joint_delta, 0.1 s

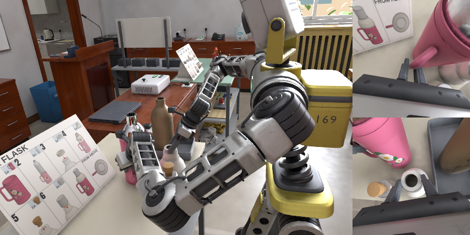R joints 78 53 -110 130 -152 66 86, 410 -160 897, 56 10 -82, 17 -99 -1, 50. L joints 53 25 -70 93 -137 58 23, 527 5 891, 46 -40 -79, -66 -76 0, 14. Torso joints 455. Base. Camera 126 748 1441, 25 -88 -40, -97 -25 -6

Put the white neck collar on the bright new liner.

R515504511512524511491490 L500500500500500500500487 B500500500
